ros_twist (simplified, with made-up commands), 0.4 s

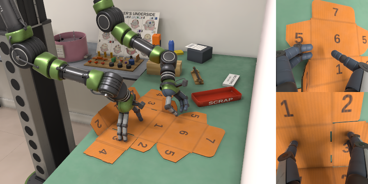R 507 -72 17, 15 -1 -99, 4 -100 2, 126, tips 0 -76 145, 12 74 147, -12 75 146. L 658 75 41, 52 -20 -83, -10 -98 17, 44, tips 0 31 129, 12 -30 131, -12 -30 131. Base. Camera 1039 -850 696, -47 74 -48, 86 51 -5

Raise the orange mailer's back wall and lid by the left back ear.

right_twist: {linear: {x: 0.001, y: -0.005, z: 0.008}, angular: {x: 0.00, y: 0.00, z: 0.00}}
right_gripper: {position: 0.118}
right_thumb: {thumb_x: 0.000, thumb_y: 0.003, thumb_z: 0.000}
right_index: {index_x: 0.000, index_y: 0.000, index_z: 0.000}
right_middle: {middle_x: 0.000, middle_y: -0.005, middle_z: 0.001}
left_twist: {linear: {x: -0.035, y: -0.004, z: 0.013}, angular: {x: -0.01, y: -0.05, z: -0.02}}
left_gripper: {position: 0.045}
left_thumb: {thumb_x: 0.000, thumb_y: 0.000, thumb_z: 0.000}
left_index: {index_x: 0.000, index_y: 0.000, index_z: 0.000}
left_middle: {middle_x: 0.000, middle_y: 0.000, middle_z: 0.000}
cmd_vel: {linear: {x: 0.000, y: 0.000}, angular: {z: 0.000}}
